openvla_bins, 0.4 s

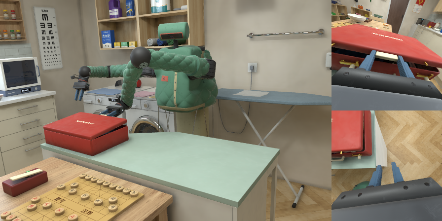R -628 -84 2049, -17 96 -23, -90 -6 43, 27. L -390 32 1834, -56 39 -74, -82 -10 57, 60. Base. Camera 1375, -5 -97 -24

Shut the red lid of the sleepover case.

128 128 128 128 128 128 64 128 131 129 128 128 128 127 128 128 128
